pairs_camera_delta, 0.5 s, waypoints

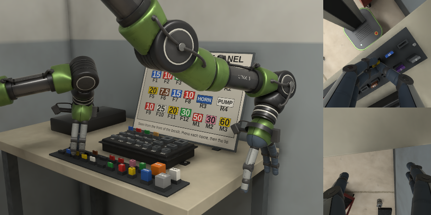R 244 176 904, 1 98 22, 66 -17 74, 126, tips 0 -75 146, 12 74 147, -12 74 147. L -244 124 1052, -12 99 9, -14 -10 99, 0, tips 0 7 145, 12 -7 147, -12 -2 146. Base. Camera 376, -1 -98 -22

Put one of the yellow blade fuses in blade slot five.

R: position x=+0 y=+0 z=+0 | L: position x=+0 y=+2 z=+1 grip=+7 thumb thumb_x=+0 thumb_y=+7 thumb_z=+0 index index_x=+0 index_y=-6 index_z=+0 middle middle_x=+0 middle_y=-8 middle_z=+0 | base forward=+0 left=+0 turn_left=+0.0
